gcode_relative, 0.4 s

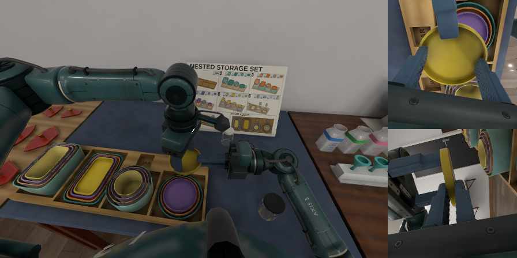R 364 26 166, -8 100 -4, 1 -4 -100, 10. L 361 70 179, 1 0 -100, -96 26 -1, 65. Base. Head 8 43. Camera 111 11 519, 72 10 -68, 14 -99 0

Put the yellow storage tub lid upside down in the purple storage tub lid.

T1 G91 G1 X0.2 Y-0.4 Z-0.1 A0.0 B0.0 C0.0 S26.8
T2 G91 G1 X0.0 Y0.0 Z0.0 A0.0 B0.0 C0.0 S75.6
